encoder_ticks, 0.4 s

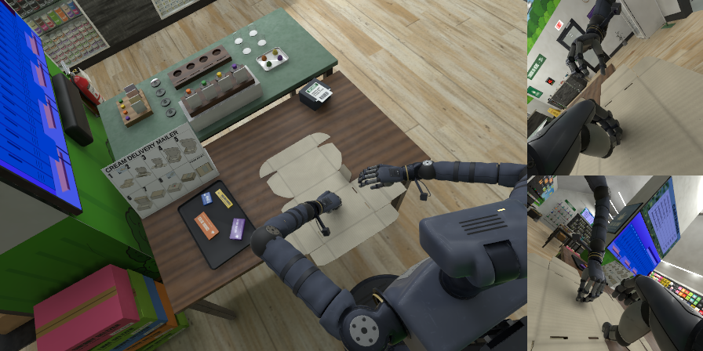R joints 21 60 -54 104 -17 20 62, 475 -149 900, 38 55 -74, 34 66 67, 49, tips 16 18 124, 21 81 125, 4 83 125, -12 81 122, -27 83 109. L joints 88 17 -140 83 36 14 40, 501 -4 816, 12 -19 -98, -4 98 -19, 0, tips 15 -45 121, 21 -53 124, 4 -55 124, -12 -56 122, -28 -59 109. Torso joints 749. Base. Camera 67 301 2111, 50 -9 -86, -49 -85 -19
2285,2731,1435,3227,1857,2279,2752,49,16,18,124,21,81,125,4,83,125,-12,81,122,-27,83,109,3050,2238,457,2994,2453,2211,2501,0,15,-45,121,21,-53,124,4,-55,124,-12,-56,122,-28,-59,109,749,0,0,2048

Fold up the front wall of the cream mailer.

1916,2717,1679,3409,2086,2144,2421,47,15,16,125,21,77,125,4,78,126,-12,78,122,-28,79,109,3029,2229,455,2972,2451,2211,2497,0,16,-49,120,21,-49,123,4,-53,123,-12,-57,122,-28,-59,109,749,0,0,2048
